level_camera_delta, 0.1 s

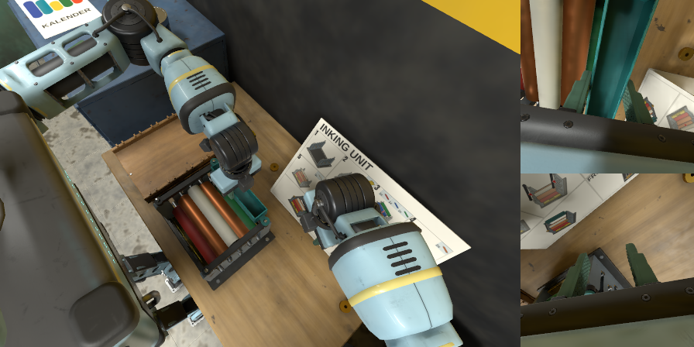R 148 564 137, 1 100 0, 30 0 -95, 50. L -33 593 249, 0 100 0, 76 0 64, 42. Base. Camera 744, 4 89 45, 100 -4 0

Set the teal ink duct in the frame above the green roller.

R500499500500500500500 L499505501500500500490 B500500500
